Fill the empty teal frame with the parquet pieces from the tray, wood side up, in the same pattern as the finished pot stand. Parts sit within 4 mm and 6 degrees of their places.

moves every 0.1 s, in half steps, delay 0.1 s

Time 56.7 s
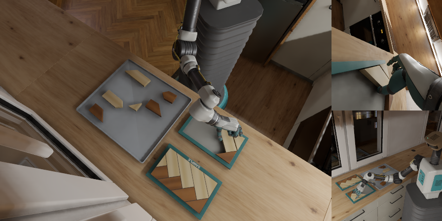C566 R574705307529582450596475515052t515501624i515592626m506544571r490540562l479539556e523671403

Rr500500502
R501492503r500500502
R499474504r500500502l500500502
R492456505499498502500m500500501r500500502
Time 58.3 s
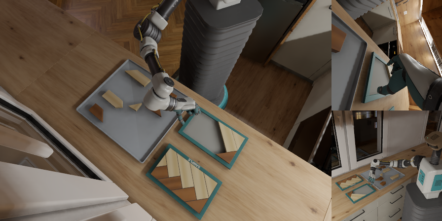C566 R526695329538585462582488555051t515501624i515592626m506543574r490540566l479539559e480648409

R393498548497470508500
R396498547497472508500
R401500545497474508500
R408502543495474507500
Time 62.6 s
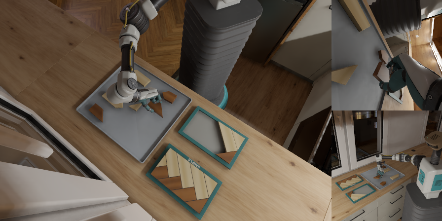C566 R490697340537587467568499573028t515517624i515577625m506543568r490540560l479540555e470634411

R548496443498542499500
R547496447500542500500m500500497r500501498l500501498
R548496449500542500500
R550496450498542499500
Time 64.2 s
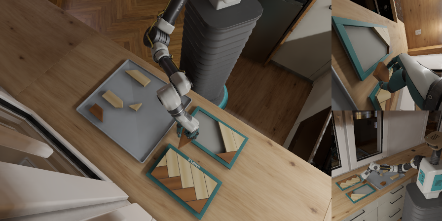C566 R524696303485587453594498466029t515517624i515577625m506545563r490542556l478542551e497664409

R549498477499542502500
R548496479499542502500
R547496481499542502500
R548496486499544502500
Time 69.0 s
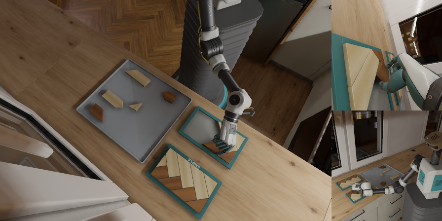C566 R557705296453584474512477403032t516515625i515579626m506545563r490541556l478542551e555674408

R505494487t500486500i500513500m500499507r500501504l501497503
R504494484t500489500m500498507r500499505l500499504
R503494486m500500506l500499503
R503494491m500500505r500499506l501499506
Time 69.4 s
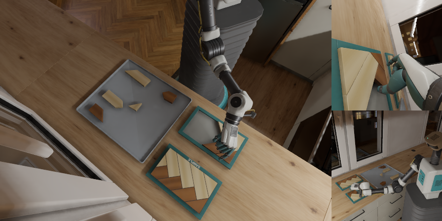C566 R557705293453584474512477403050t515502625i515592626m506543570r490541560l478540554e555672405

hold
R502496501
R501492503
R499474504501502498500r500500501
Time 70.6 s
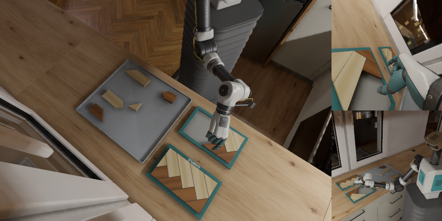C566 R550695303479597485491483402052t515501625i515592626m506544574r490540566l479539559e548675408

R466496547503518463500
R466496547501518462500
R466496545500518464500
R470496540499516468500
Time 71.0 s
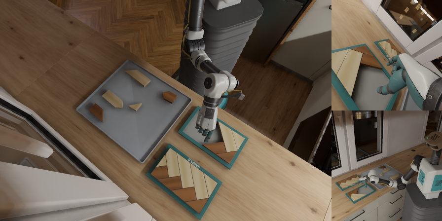C566 R544695312503599488476489404052t515501625i515592626m506544574r490540566l479539559e534679414

R476498536499512474500
R482498527499508480500
R489496519498506487500
R496496511499504491500
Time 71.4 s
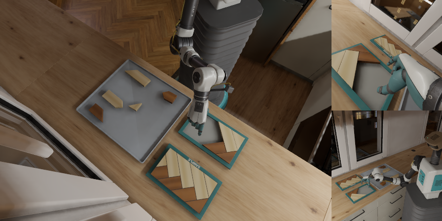C566 R540695318518597486467493406052t515501625i515592626m506544574r490540566l479539559e520680420

R500498506
hold
hold
hold
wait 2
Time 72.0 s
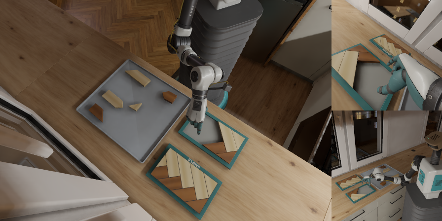C566 R539695319521597485465493406052t515501625i515592626m506544574r490540566l479539559e517680421

R503498499
hold
R502496501
hold
hold
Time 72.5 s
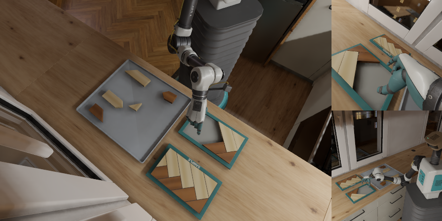C566 R539695319521597485465493406052t515501625i515592626m506544574r490540566l479539559e517680421

B498499499
B493497496
B485494493
B476490489
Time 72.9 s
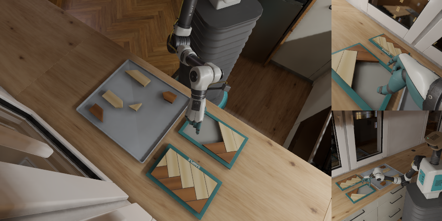C566 R536695321520597485464494407052t515501625i515592626m506544574r490540566l479539559e514680424

B468486485
B462484481
B458482479
R504498501 B454481478
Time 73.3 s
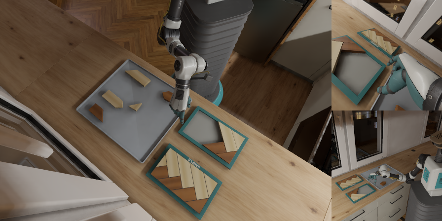C566 R516695336520597484459493409052t515501625i515592626m506544574r490540566l479539559e500679440

B451480477
B450479476
B451479476
B453480477
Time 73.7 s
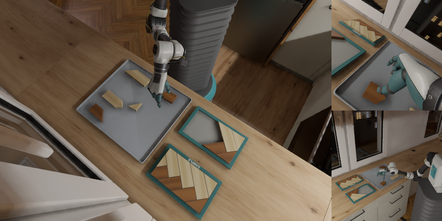C566 R495695354519597483454493411052t515501625i515592626m506544574r490540566l479539559e487680456

B455481479
B459482482
B466486483
B473489486
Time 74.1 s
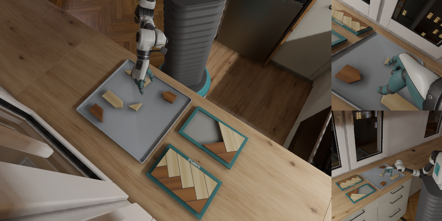C566 R472694376518597481449493415052t515501625i515592626m506544574r490540566l479539559e467680483

B481493489
B491497494
hold
hold
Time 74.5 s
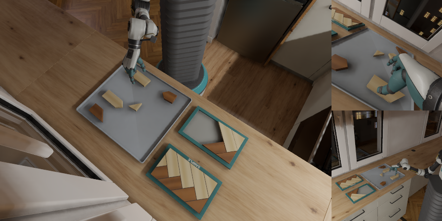C566 R466694382517597481447493416052t515501625i515592626m506544574r490540566l479539559e467680486

hold
hold
hold
hold
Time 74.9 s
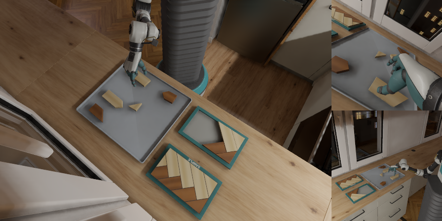C566 R467695380517597481447493416052t515501625i515592626m506544574r490540566l479539559e466680486

hold
hold
hold
hold
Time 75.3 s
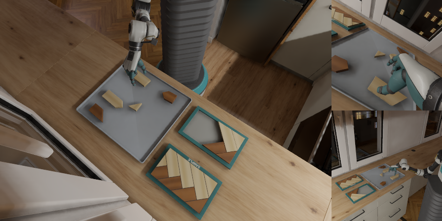C566 R466695381517597481447493416052t515501625i515592626m506544574r490540566l479539559e466680486

hold
R497496509498502495500
R493498519495506490500
R486498531492510482500
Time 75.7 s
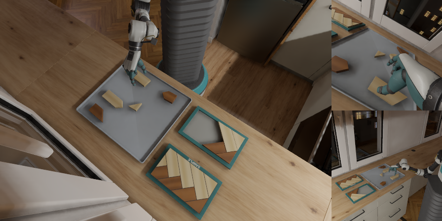C566 R466695381519596480446494416052t515501625i515592626m506544574r490540566l479539559e465679486

R486498538489512477500
R485500541487512476500
R486504539489512477500
R488510532490510481500
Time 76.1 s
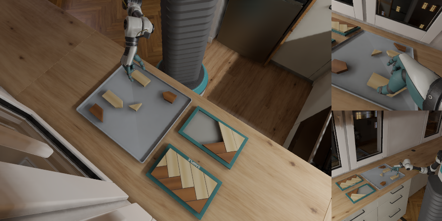C566 R463695389532590470438497422052t515501625i515592626m506544574r490540566l479539559e450675500

R493514525493508485500
R496516516495504492500
R498514510496502494500
R501510504
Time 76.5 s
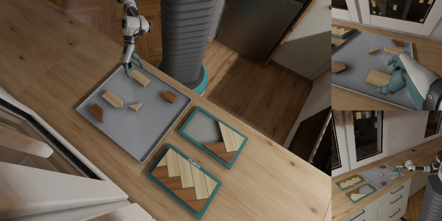C566 R462698392537586466435498424052t515501625i515592626m506544574r490540566l479539559e445673505

R501506504
hold
hold
hold
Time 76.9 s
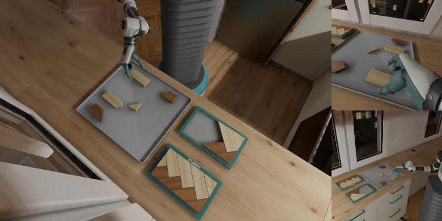C566 R462700392538586465434498425052t515501625i515592626m506544574r490540566l479539559e445673507

hold
hold
hold
R503496503
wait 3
R506514502t500504500i500496500
R508530503
R508534503t500504500i500496500
R506526502499500502500t500504500i500496500
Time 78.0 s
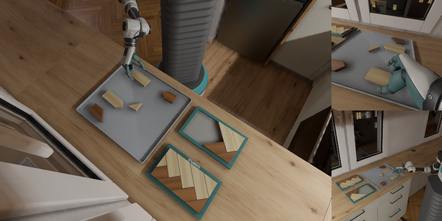C566 R463704392538586465434499425047t515504625i515589626m506544574r490540566l479539559e449675508

R504516501t500504500i500496500
R501508503i500496500
Rt500503500i500496500
R501498503t500503500i500496500
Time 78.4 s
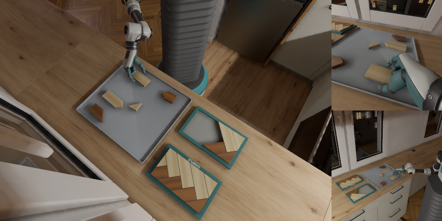C566 R463707392538586465434498425040t515508625i515584626m506544574r490540566l479539559e451676508

Rt500503500i500495500
Rt500503500i500495500
Rt500503500i500495500
Rt500504500i500495500
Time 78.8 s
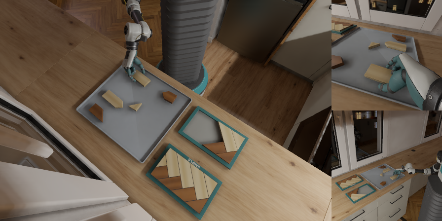C566 R463707392538586465434498425035t515511625i515579626m506544574r490540566l479539559e451677508

Rt500504500i500495500
Rt500504500i500494500
Rt500503499i500496499
Rt500507499i500492498m500500498r500500497l500501498
Rt501509499i501492498m500500497l501500497
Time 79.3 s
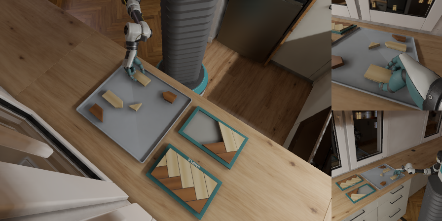C566 R463707392538586465434498425030t515514624i515574625m506544574r490540566l479539559e451677508

R501488503t501510499i501491499m500500497r500500497
R501474503m500500497r500500497l501500497
R501460503m500500497r500500497
R501452503m500500497r500500497l500500498
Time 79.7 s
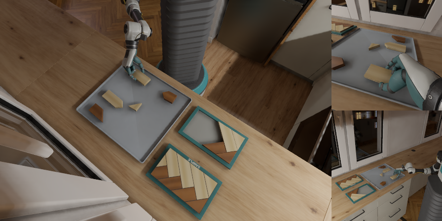C566 R463704392537586465434498425029t515514624i515574626m506544569r490540561l480539555e449675508

R503454503m500500497r500500497l500500498
R504460501
R502474501m500500497r500501497l500501498
R502486501
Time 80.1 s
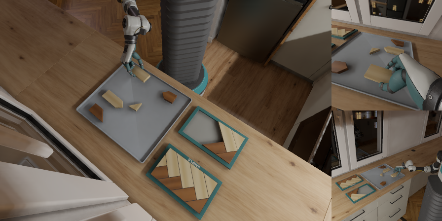C566 R463697392537586465434498425029t515514624i515574626m506544567r491540559l479539553e446673506

hold
Rm500501498r499501499l500501499
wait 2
Rr500501499l500501499 B506504505
B515511513
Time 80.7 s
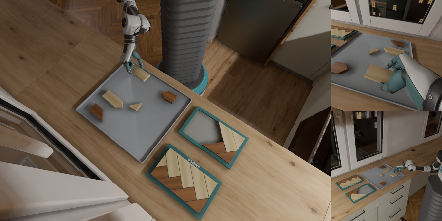C566 R463696392538586465434498425030t515514624i515574626m506545563r490542557l478541551e445673505

B526520521
B536528528
B542533533
B545535535
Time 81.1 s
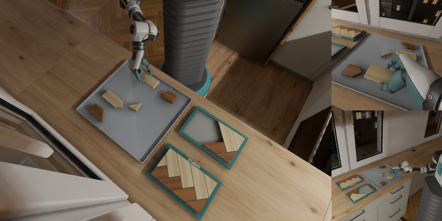C566 R483697376540586468440499420030t515514624i515574626m506545563r490542556l478542551e459672488

B543535537
R491494514 B538531535
B532526530
B525519522
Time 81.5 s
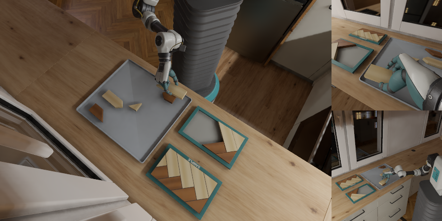C566 R512695363543586471447497415030t515514624i515574626m506545563r490542556l478542551e473671471

B517512514
hold
hold
hold
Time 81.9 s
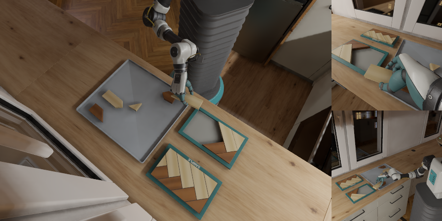C566 R527697352544586474451498413030t515514624i515574626m506545563r490542556l478542551e483672461

hold
hold
hold
hold
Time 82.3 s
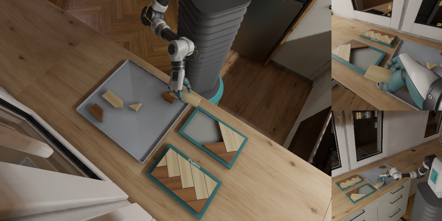C566 R525696354544586473451498413030t515514624i515574626m506545563r490542556l478542551e485673461

hold
hold
hold
hold
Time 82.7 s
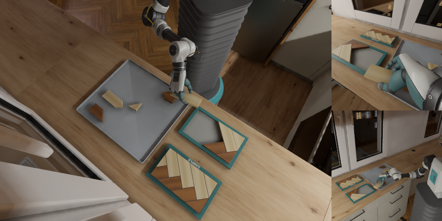C566 R526696353544586473451498413030t515514624i515574626m506545563r490542556l478542551e485673461

R510496491500506500500
R519496482500514500500
R533498467500524500500
R542498460500532500500
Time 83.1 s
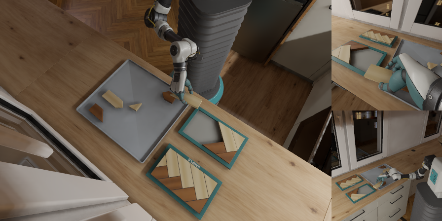C566 R527696352543586472447498415030t515514624i515574626m506545563r490542556l478542551e490676460

R549498454500536500500
R551498453500538500500
R552498451499540502500
R550496450499540502500
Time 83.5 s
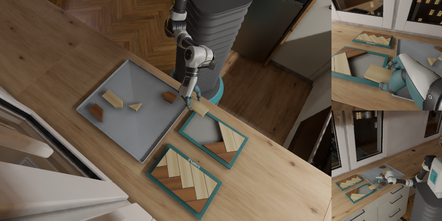C566 R535696343536586463429499429030t515514624i515574626m506545563r490542556l478542551e517683452

R550496450500540500500
R549496452500538500500
R551496453500538500500
R551496453500538500500
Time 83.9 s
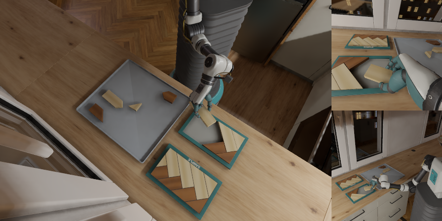C566 R545697331523586454412498453030t515514624i515574626m506545563r490542556l478542551e543678439

R549496454500538500500
R543498458500534500500
R535500468499528502500
R526502475499520502500
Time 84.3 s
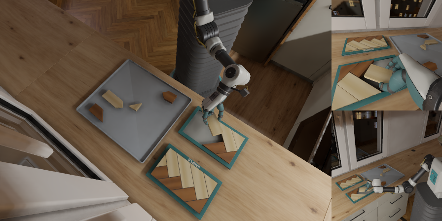C566 R553697322512586450403498474030t515514624i515574626m506545563r490542556l478542551e553671429

R521504484500514500500
R512504490501510498500
R508504496
R503502499
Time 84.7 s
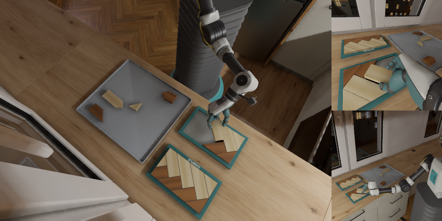C566 R557698317506586449401498486030t515514624i515574626m506545563r490542556l478542551e558663422

R501500503
hold
hold
R495500502500500494500
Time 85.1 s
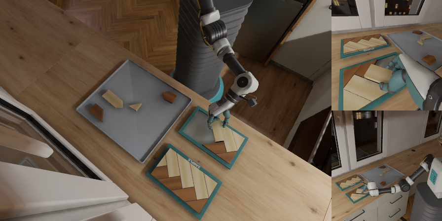C566 R557699317506586450401498486030t515514624i515574626m506545563r490542556l478542551e558663422

R489506502500500487500
R485510501502500484500
R487510502503500480500
R491512501504500478500
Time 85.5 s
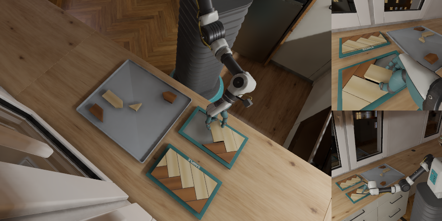C566 R556701317511586450401505486030t515514624i515574626m506545563r490542556l478542551e555665423

R495512502503500480500
R499510504502500482500
R499506504503500486500
R499504502501500492500
